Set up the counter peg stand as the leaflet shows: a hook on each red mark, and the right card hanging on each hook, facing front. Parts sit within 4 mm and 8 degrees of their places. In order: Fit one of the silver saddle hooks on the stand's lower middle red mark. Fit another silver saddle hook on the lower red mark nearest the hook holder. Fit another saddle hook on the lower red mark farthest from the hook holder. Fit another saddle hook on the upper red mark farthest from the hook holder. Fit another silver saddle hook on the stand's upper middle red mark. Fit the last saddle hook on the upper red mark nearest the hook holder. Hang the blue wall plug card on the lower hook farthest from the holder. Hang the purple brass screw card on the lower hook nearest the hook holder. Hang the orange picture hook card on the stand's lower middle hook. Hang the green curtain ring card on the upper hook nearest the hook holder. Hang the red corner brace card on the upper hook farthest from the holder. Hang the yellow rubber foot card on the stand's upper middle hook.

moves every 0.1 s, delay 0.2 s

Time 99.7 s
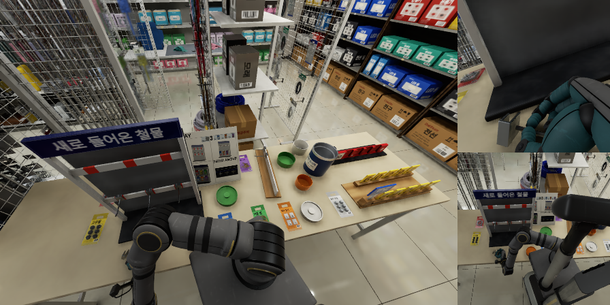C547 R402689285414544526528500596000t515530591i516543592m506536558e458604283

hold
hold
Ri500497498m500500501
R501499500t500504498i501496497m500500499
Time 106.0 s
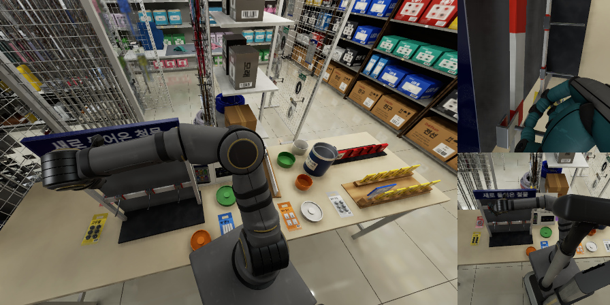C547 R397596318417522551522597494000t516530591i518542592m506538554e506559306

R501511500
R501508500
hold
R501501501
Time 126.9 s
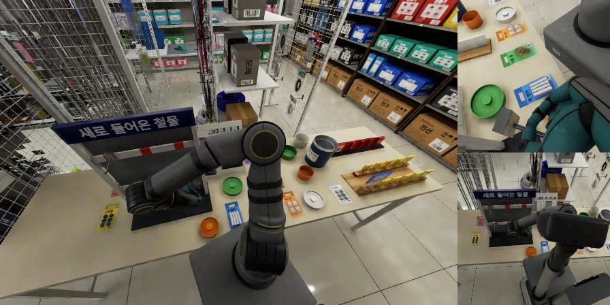C547 R469632323498562578576552461000t515531591i516543592m506538554e519562313

R460484498496482506500
R456481500496480507500
R454479506497479508500
R454476510498478508500
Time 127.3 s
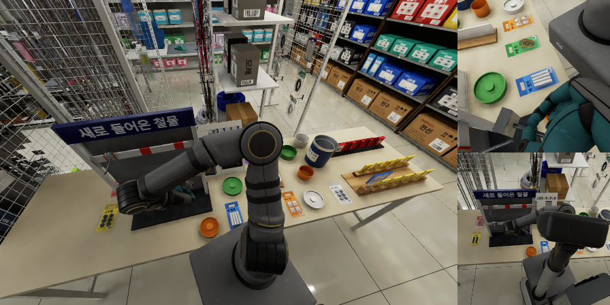C547 R459628322483564575579554471000t515531591i516543592m506538554e516563314

R458469512499478507500
R464462510501477504500
R476453502503478499500e500498497
R485447495504479495500e499495493
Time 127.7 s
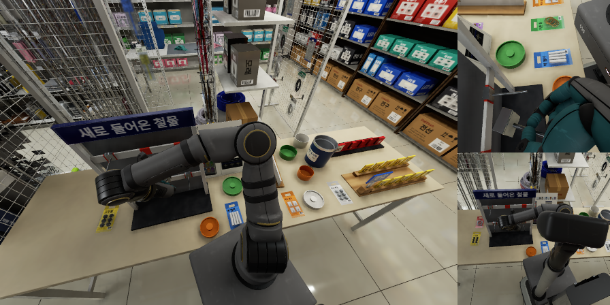C547 R442619325459564565579561490000t515531591i516543592m506538554e514564315

R492448497504481492500e499491489
R494455504504484491500e500487483
R494471516503489493500e499491487
R494485524502494495500
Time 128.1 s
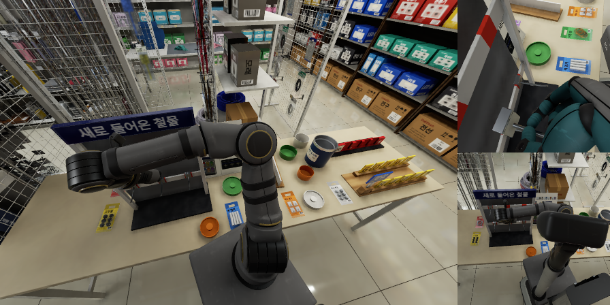C547 R436601324447565555582555514000t515531591i516543592m506538554e514561312

R496495520
R499499511
hold
R501500501501500501500
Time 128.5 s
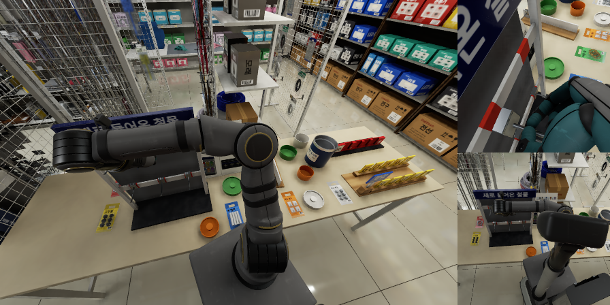C547 R433595331447567552584550521000t515531591i516543592m506538554e513560310

hold
hold
R498499507506501502500
R496498514511502503500
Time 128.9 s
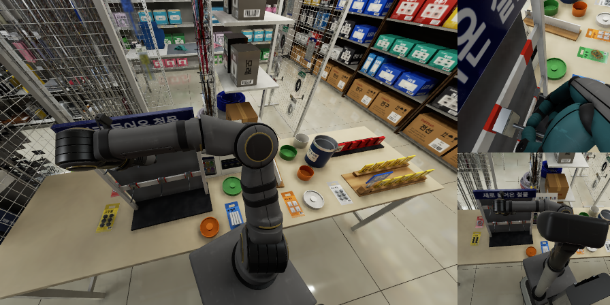C547 R433595331447566553584550522000t515531591i516543592m506538554e513560310

R496499516510502503500
R498500514
R499501509
hold
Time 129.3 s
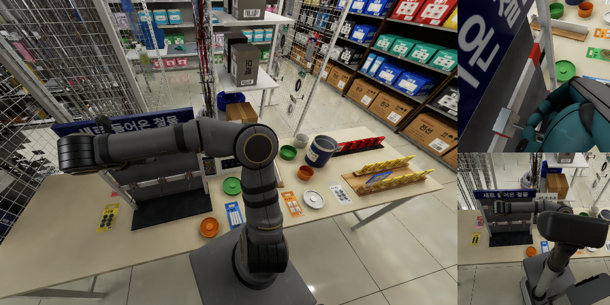C547 R432595335446559560583550525000t515531591i516543592m506538554e513560309

hold
hold
hold
hold
R501500501
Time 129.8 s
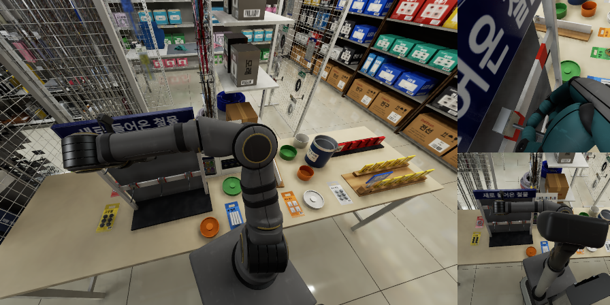C547 R432595337446559560583550525000t515531591i516543592m506538554e513560309

R501501502
R501504502
R501507501
R501510500
R501512500
R501511501
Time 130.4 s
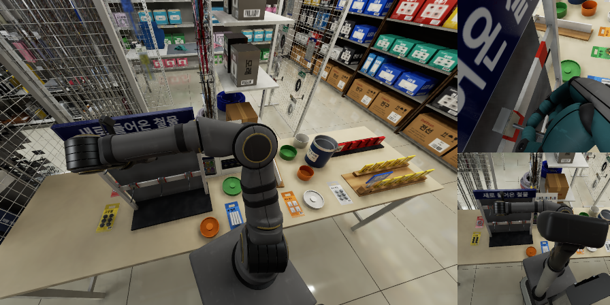C547 R432598337446559560583550525000t515531591i516543592m506538554e513560310

R501509501
R501507501
Rt498506497i500499500
R501503502
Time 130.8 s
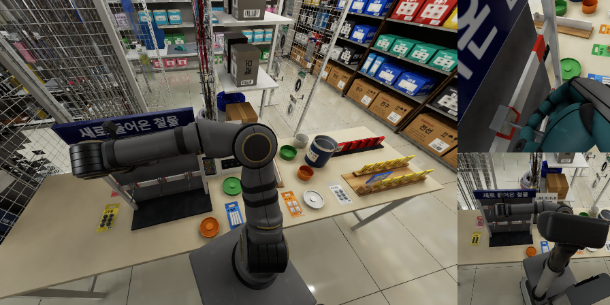C547 R432600337446558560583550525000t516528592i516541590m506538553e513560310

Ri500500501
Rt501506497i500499499
R501500501
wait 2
Ri500499500
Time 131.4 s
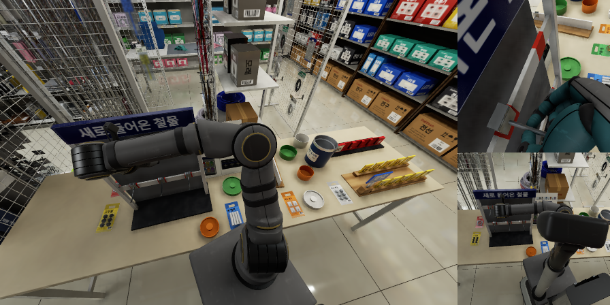C547 R432601337446559560583550526000t513529591i517540590m506538552e513560310

R501500501500500500500
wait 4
Rt501503499
Rt500499500m500500501
Ri500501500
Rt500498500i500502501
Rt500498499i499503501
Rt500497499i499504501m500500499
Rt500492499i498513501m500500502
Rt500489499i498515500m499498506
Rt501494499m499498507
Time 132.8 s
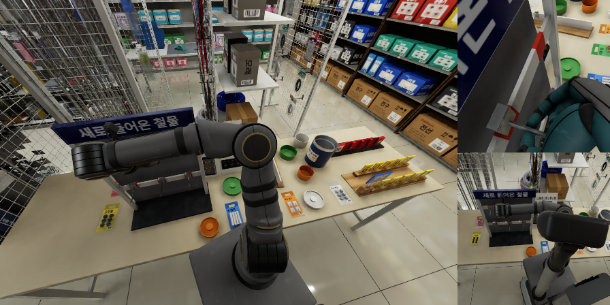C547 R432601337446559560583550525004t513525591i516543591m506538553e513560310

Rt501500500i499506500m500499507
R502498499t501504500m500500504
R504496498t501504500
R507492494m500500501
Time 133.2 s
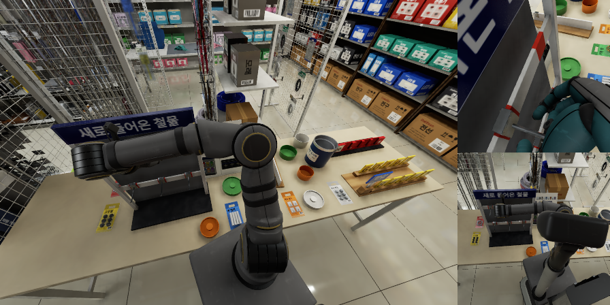C547 R432601337446559560583550525016t514518591i514557591m505536561e513560310

R510487491
R513484488
R514482487500501500500
R512486490
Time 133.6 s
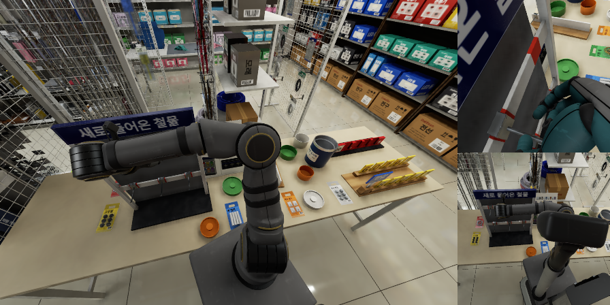C547 R434598334446559560583550526013t514521590i514557591m505536562e516559309

hold
R502497499
hold
hold
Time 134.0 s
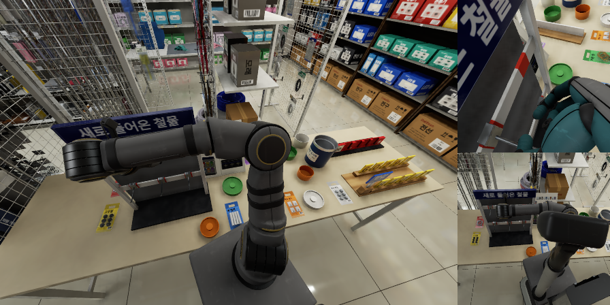C547 R438594331446559560583550525013t515521590i514557591m505536562e518558307

R502500500
R509503495498504502500
R518508490496509503500t500502499i501497499m500500499
R530519492494514506500t500501500i500498500m500500501
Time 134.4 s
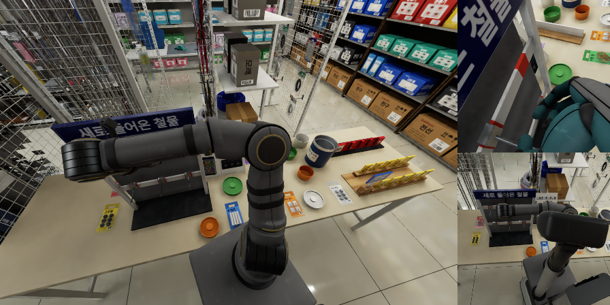C547 R438593331446559561583550525013t515521590i514557591m505536562e518558307

R539530499492518507500i500499500m500500501
R548541508489522509500t500503499i500497499m500500499
R553546515488525510500t499500500i500500501m500501500
R556548521487526510500t500502500i500498500m500500499
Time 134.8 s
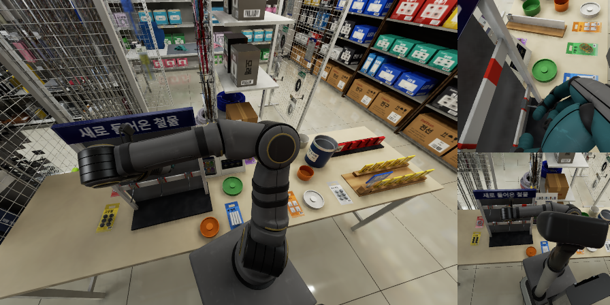C547 R447599328452559564582557509011t515522590i514556591m505536562e524559309

R557547526487526510500t500500501i500500501m500500501
R558544530487527510500t500501500i500498499
R559539533487527511500i500501500
R558532536488527510500
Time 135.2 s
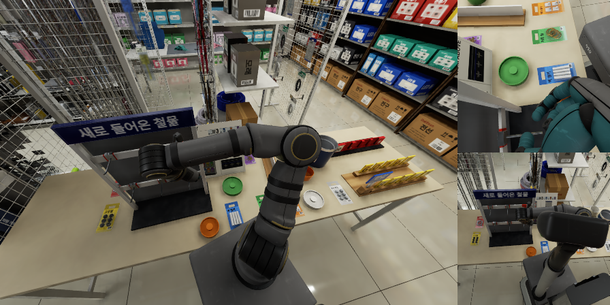C547 R470619336466565568569566471009t514524590i515554591m505537562e546570316

R557526538488525510500i500501500
R551517537490523509500
R543510533491519507500
R527504522495512504500t500499501
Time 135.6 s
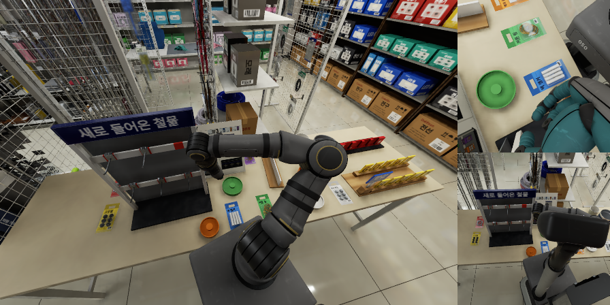C547 R488629347478571567549568445008t514525590i515555591m505537562e560578313

hold
hold
hold
hold
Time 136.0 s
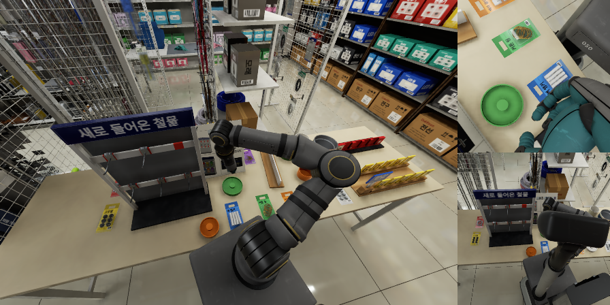C547 R500632356484575564533565432009t514524591i515555591m505537562e567583310

hold
R499499500
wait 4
B501493500
B502482500
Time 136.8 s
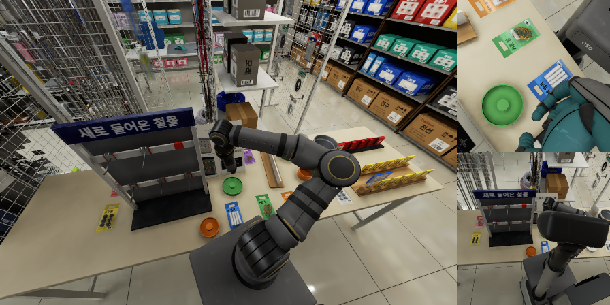C547 R500632356485575565533566432009t514524591i515555591m505537562e566583310

B503468500
B504457500
B505447500
B506440500
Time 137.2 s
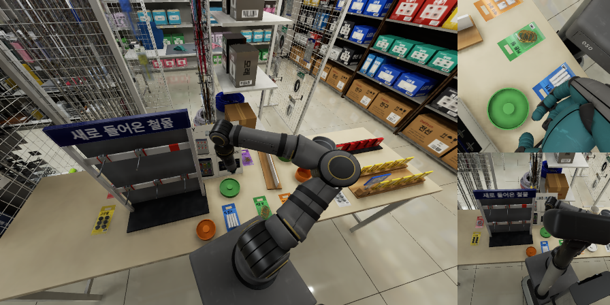C547 R500632356485575565534566432009t514524591i515555591m505537562e567583310

B507436500
B507435499
B507437499
B506442500
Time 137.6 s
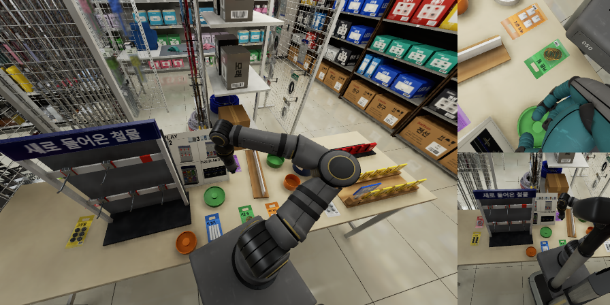C547 R500632356485575565533566432009t514524591i515555591m505537562e569583312

B505450500
B504460500
B503472500
B502485500
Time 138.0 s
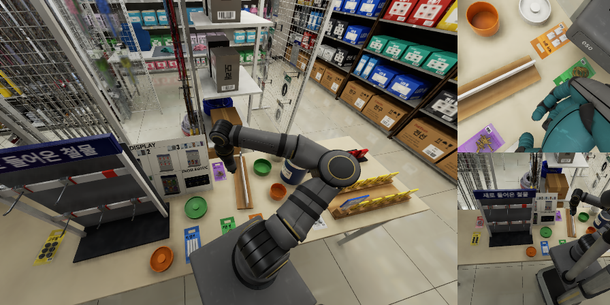C547 R500632356484575565533566432009t514524591i515555591m505537562e567583311

hold
hold
hold
hold
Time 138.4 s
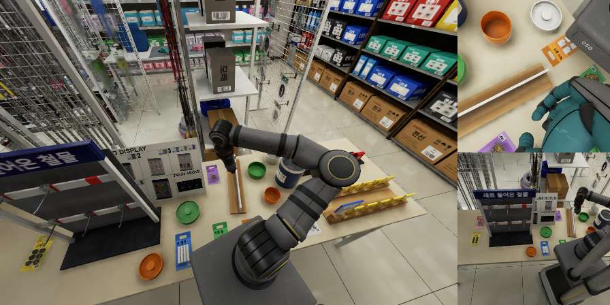C547 R500632356484575565533566432009t514524591i515555591m505537562e566583310

hold
hold
R500509513499504498500
R500518526498508496500
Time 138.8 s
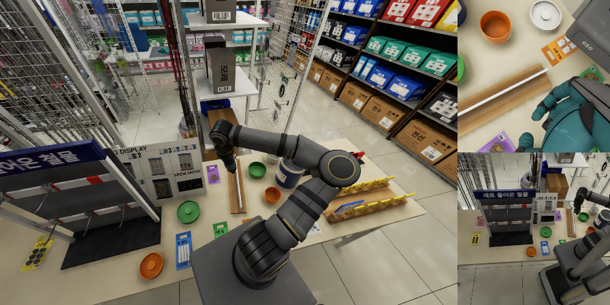C547 R500632356485575565533566432009t514524591i515555591m505537562e566583310

R500527539497512494500
R500531544497513494500
R501533547497514493500e469513533
R501534548496515493500e467519534
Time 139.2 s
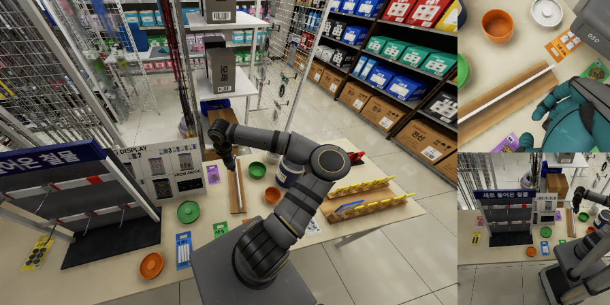C547 R500637363493577564530563428009t514524591i515555591m505537562e562582315

R501534548496515493500e464523534
R501534548497515493500e462526531
R501535547497515493500
R501535546497514493500
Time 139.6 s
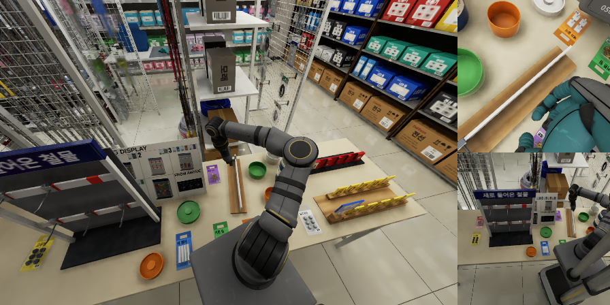C547 R501650380511580559522556420009t514524591i515555591m505537562e550588327

R500535541498512494500
R500533534498510495500
R500531523499507496500
R501527514
